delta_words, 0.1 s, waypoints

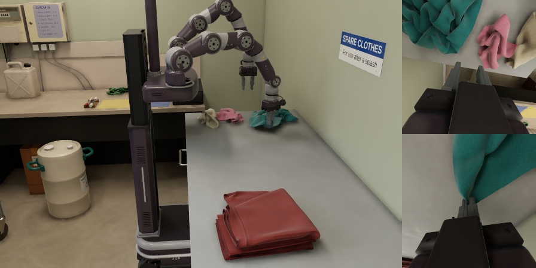R 349 666 1750, 0 100 0, 78 0 62, 4. L 261 553 2031, -1 100 -1, -100 -1 -7, 40. Base. Camera 1534, -1 38 92, 100 2 0

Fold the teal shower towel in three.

R left 30 up 8 near 43 cw 11 close 4 L up 1 B500500500
